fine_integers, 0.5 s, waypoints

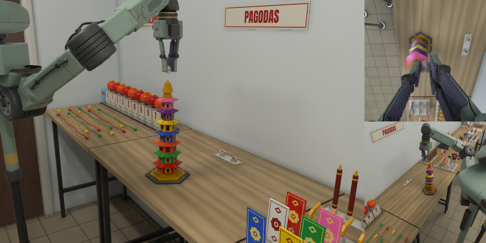R 684 73 378, 1 0 -100, 86 50 1, 16. Base. Camera 655 -1071 507, 7 96 -27, 100 -7 1
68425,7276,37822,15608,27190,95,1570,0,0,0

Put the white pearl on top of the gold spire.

68013,3218,37590,15605,27220,11,0,17,-13,1
